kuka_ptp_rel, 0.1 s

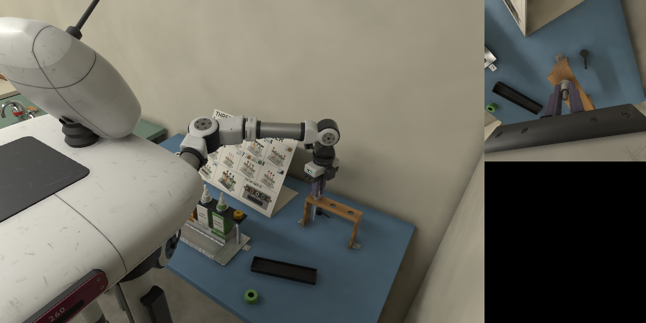R joints -25 104 91 85 76 90 48, 780 -180 160, 0 1 -100, 95 -31 -1, 14. Torso joints 628. Base. Camera -49 -482 852, 67 49 -56, 59 -81 -1

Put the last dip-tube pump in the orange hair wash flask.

PTP_REL {A1 0.28, A2 1.63, A3 -1.36, A4 -1.46, A5 -1.41, A6 1.89, A7 0.65}
GRIP(0.2)
